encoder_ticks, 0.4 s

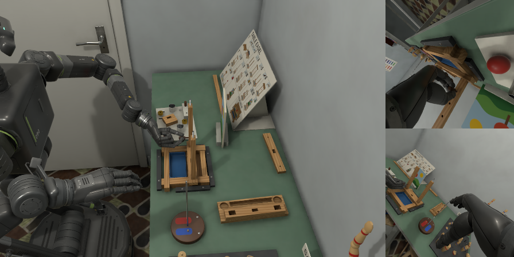R joints 96 104 -70 135 -84 45 -169, 370 -317 313, 38 18 -91, 82 38 42, 96, tips 15 -12 123, 21 106 124, 4 106 125, -13 107 122, -28 104 102. L joints 54 44 -78 111 -3 -32 -47, 549 76 92, 100 -6 -3, 6 86 50, 4, tips 15 -37 125, 23 -57 125, 6 -53 125, -10 -42 58, -22 -41 53. Torso joints 275. Base. Camera 535 -809 1021, 5 71 -71, 100 -7 0
3138,3233,1249,3584,1089,2560,128,96,15,-12,123,21,106,124,4,106,125,-13,107,122,-28,104,102,2659,2549,1165,3314,2019,1689,1516,4,15,-37,125,23,-57,125,6,-53,125,-10,-42,58,-22,-41,53,275,0,0,2048

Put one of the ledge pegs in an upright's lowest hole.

3138,3233,1249,3584,1089,2560,128,96,15,-12,123,21,106,124,4,106,125,-13,107,122,-28,104,102,2670,2537,1164,3284,2030,1708,1515,0,15,-43,122,23,-54,124,6,-52,124,-10,-42,59,-22,-41,53,275,0,0,2048
